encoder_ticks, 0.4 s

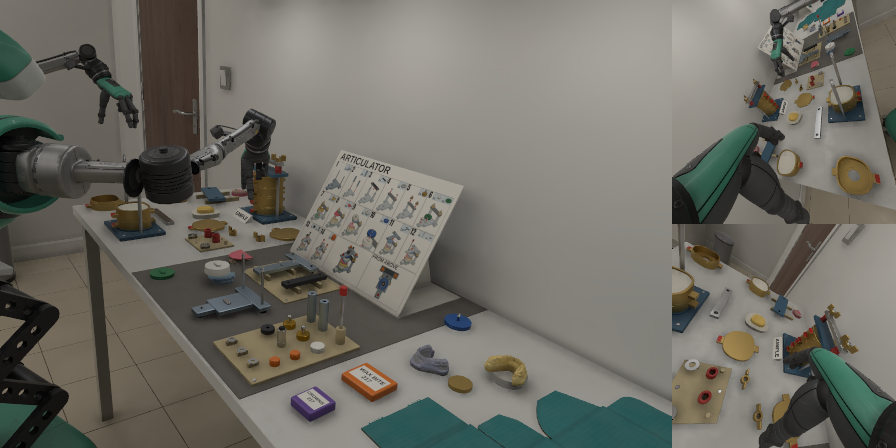R joints 105 67 -78 81 109 -72 -35, 598 -351 141, -1 0 -100, 68 73 -1, 96, tips 15 -11 123, 24 105 125, 7 106 125, -10 40 66, -22 39 59. L joints 127 46 -92 70 128 -84 -45, 590 197 261, -1 0 -100, -27 96 0, 96, tips 15 12 123, 24 -106 124, 6 -106 125, -10 -41 66, -21 -39 59. Torso joints 153. Base. Camera -455 -1295 513, 81 50 -31, 55 -84 6
3242,2814,1160,2964,3284,1230,1650,96,15,-11,123,24,105,125,7,106,125,-10,40,66,-22,39,59,3493,2571,1001,2849,3500,1098,1534,96,15,12,123,24,-106,124,6,-106,125,-10,-41,66,-21,-39,59,153,0,0,2048

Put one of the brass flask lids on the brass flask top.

3172,2695,1146,2720,3287,1302,1529,96,15,-11,124,24,105,124,7,106,125,-10,40,65,-22,39,59,3486,2545,1003,2817,3504,1092,1517,96,15,12,123,24,-106,125,6,-106,125,-10,-41,66,-21,-39,59,154,0,0,2048
